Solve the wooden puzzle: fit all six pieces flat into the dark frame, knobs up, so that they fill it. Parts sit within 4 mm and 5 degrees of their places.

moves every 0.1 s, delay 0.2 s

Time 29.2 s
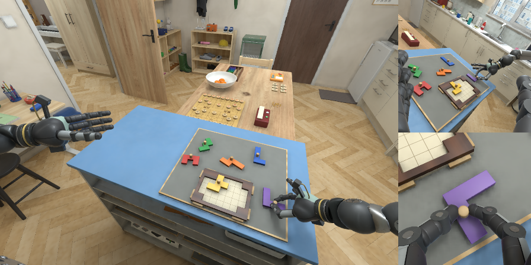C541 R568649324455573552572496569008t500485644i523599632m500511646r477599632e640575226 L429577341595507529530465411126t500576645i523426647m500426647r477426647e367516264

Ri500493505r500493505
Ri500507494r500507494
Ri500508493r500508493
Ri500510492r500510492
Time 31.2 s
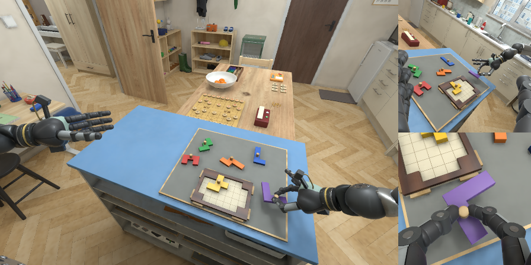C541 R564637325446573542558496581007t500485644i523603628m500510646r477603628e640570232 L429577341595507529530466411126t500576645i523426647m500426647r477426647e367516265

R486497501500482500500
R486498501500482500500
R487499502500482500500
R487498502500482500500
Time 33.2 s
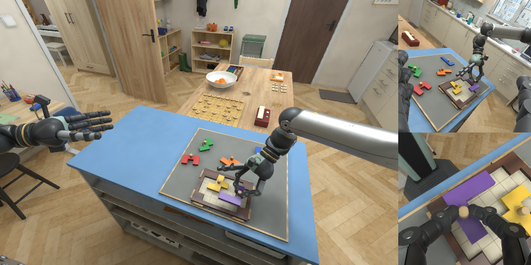C541 R533638329444572459438496578007t500485644i523603628m500510646r477603628e598557291 L429576341595507529530465411126t500576645i523426647m500426647r477426647e367516264

R500506498
R501503499
hold
hold
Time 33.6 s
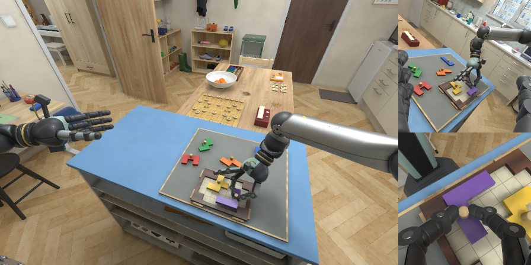C541 R532642329445572459437496577007t500485644i523603628m500510646r477603628e596560292 L429576341595507529530466411126t500576645i523426647m500426647r477426647e367516264

R500499498
hold
hold
R501501499500501501500
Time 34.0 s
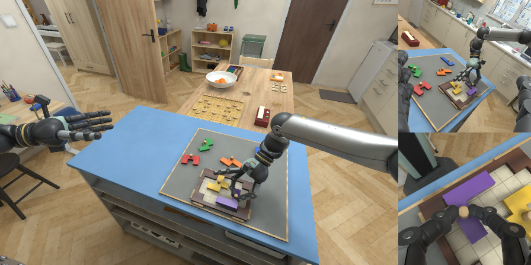C541 R531642329445573459437496577007t500485644i523603628m500510646r477603628e596560292 L429576341595507529530465411126t500576645i523426647m500426647r477426647e367516264

R501502500499501502500
R501503500
R501505499
R501506498
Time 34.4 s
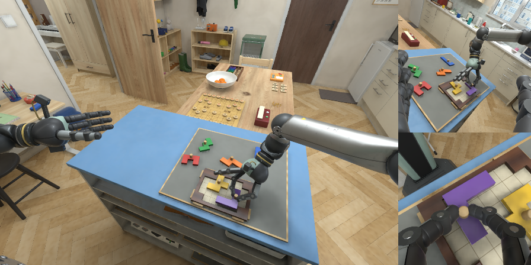C541 R532643329443571459438496578007t500485644i523603628m500510646r477603628e596561292 L429576341595507529530465411126t500576645i523426647m500426647r477426647e367516264

R501505498
R501504498
R501504497
R501503497
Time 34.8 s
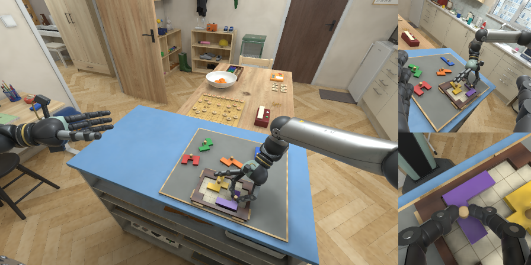C541 R532646329443571459438496578007t500485644i523603628m500510646r477603628e595562292 L429576341595507529530465411126t500576645i523426647m500426647r477426647e367516264

R501501497
R501500498
hold
hold
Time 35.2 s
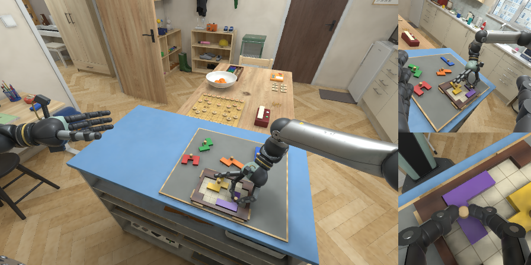C541 R532647328443571459438496578007t500485644i523603628m500510646r477603628e596563292 L429576341595507529530465411126t500576645i523426647m500426647r477426647e367516264

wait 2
Rt500510496m500485493
R501499498t500501500m500499500
Rt500499500m500501500
hold
R500499499t500499499m500500499
R500498499t500499500
Rt500497500m500502500
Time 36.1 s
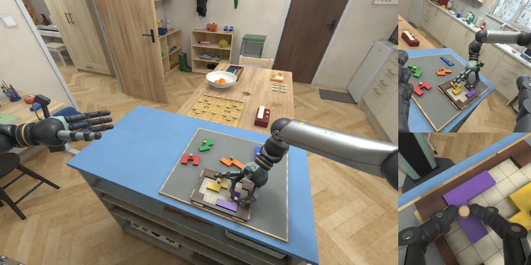C541 R532647328443571459438496578012t500484644i523603628m500513646r477603628e596563292 L429576341595507529530465411126t500576645i523426647m500426647r477426647e367516264

Rt500497500m500502500
hold
Rt500499500m500503500
R501498498t500499500m500504500
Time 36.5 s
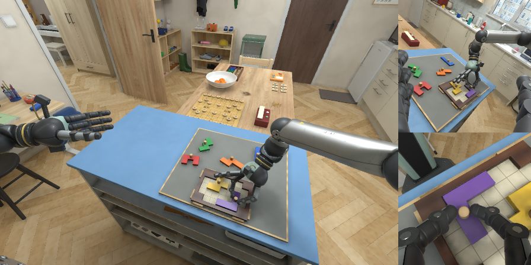C541 R532647328443571459438496578017t500481644i523603628m500515646r477603628e596563292 L429576341595507529530465411126t500576645i523426647m500426647r477426647e367516264

R501491498t500495501i500499501m500507501r500499501
R500482499t500491501m500509501
R499476503500502500500t500490500m500510500
R498477507500505500500t500493500
R495483517500510501500
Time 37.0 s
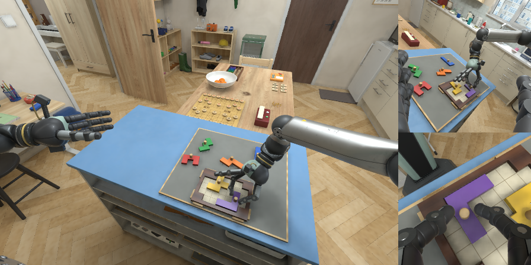C541 R532642329443571459438495578029t500476645i523603629m500522647r477603629e597560291 L429576341595507529530465411126t500576645i523426647m500426647r477426647e367516264

R493490526500514501500
R492496529500516500500
R492499528500518500500
R492500525500519501500
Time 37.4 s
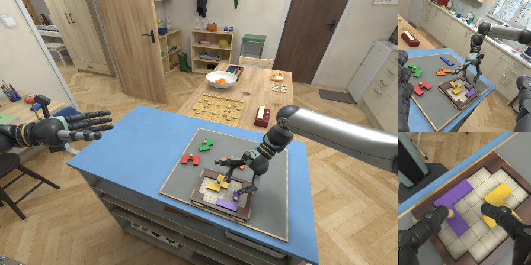C541 R529635338437571469451495587040t500471645i523602629m500528646r477602629e598561291 L429576341595507529530465411126t500576645i523426647m500426647r477426647e367516264

R493499523501518501500
R493499522501518501500
R493499521500518501500e505512495
R493500520500518500500e505509495
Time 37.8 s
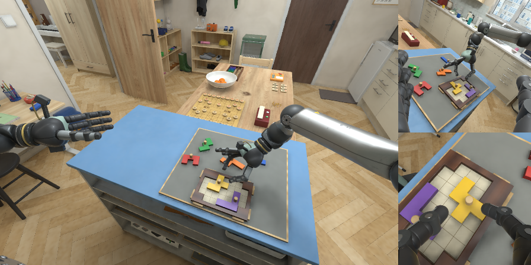C541 R525635350430571486476496597040t500471645i523602629m500528646r477602629e600567289 L429576341595507529530465411126t500576645i523426647m500426647r477426647e367516264

R493499521501518500500
R493499519501518501500
R494499519501518501500
R494500519501518500500
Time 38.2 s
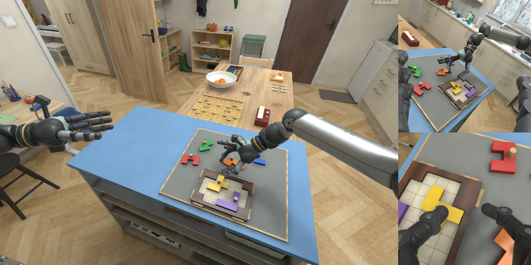C541 R522636360429570505503496600040t500471645i523602629m500528646r477602629e603572287 L429577341595507529530465411126t500576645i523426647m500426647r477426647e367516264

R493499520501519501500
R493498520501519501500
R493499520501518501500
R492499520501518500500
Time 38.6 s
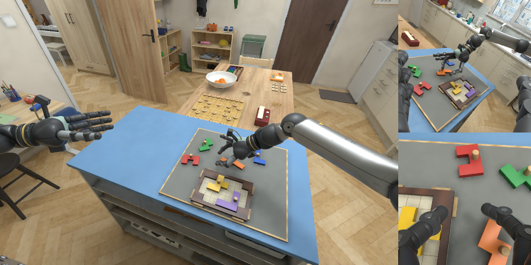C541 R519636370432569525531496595040t500471645i523602629m500528646r477602629e603577285 L429576341595507529530465411126t500576645i523426647m500426647r477426647e367516264

R492499521501518500500
R491498522501517500500
R491499523501518501500
R490500526501518501500e476515507
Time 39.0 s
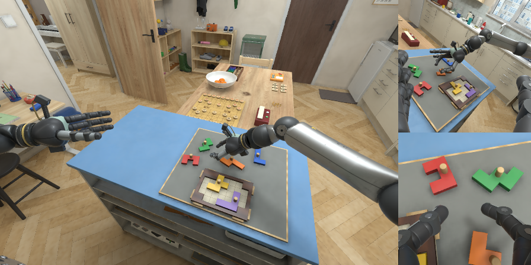C541 R516636380441569542555496583040t500471645i523602629m500528646r477602629e598581287 L429576341595507529530465411126t500576645i523426647m500426647r477426647e367516264

R491501527501518500500e469520508
R490504527501517500500e464520509
R490506526501515500500e463518507
R492507521501510500500e468512506
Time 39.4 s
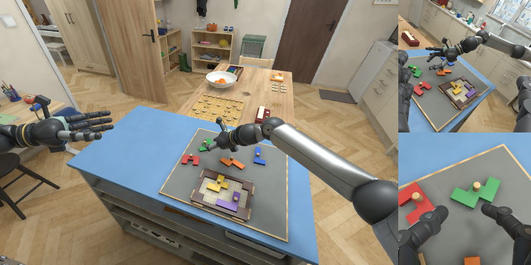C541 R512636392454568557575496566040t500471645i523602629m500528646r477602629e586588290 L429577341595507529530465411126t500576645i523426647m500426647r477426647e367516264

R495507515500506500500e476505505
R498504507
hold
R501499499
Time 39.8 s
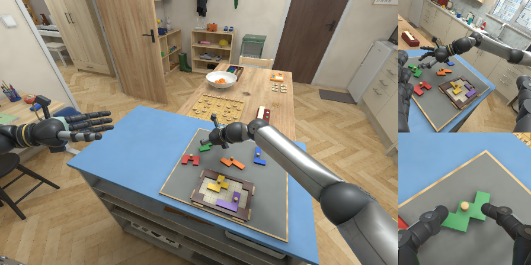C541 R509640401462568562583497555040t500471645i523602629m500528646r477602629e577592292 L429577340595507529530465411126t500576645i523426647m500426647r477426647e367516264

hold
hold
hold
R499503500t500503500m500497500
